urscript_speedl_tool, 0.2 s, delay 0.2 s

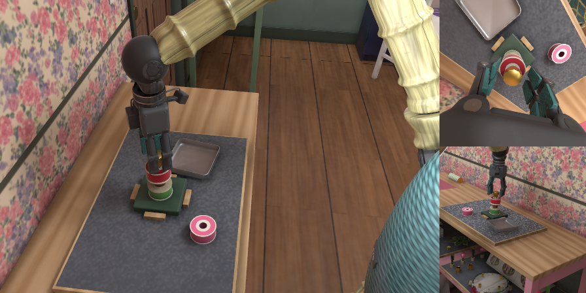R -127 572 623, 0 100 -1, 37 -1 -93, 56. Camera 730, 2 66 75, 100 -2 0

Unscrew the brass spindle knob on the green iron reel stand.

speedl(in_tool([0.002, -0.001, 0.003, -0.02, 0.00, 2.05]), a=5)
rq_move(128)
